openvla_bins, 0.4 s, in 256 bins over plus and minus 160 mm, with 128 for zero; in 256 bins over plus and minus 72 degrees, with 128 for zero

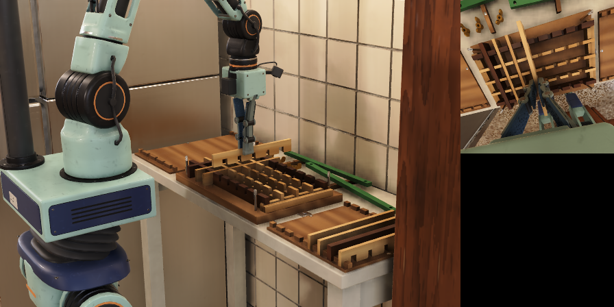R 36 -19 1709, 3 96 29, 54 23 -81, 7. Base. Camera 590, -3 -96 -29

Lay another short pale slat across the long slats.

124 139 138 128 128 128 0 128 128 128
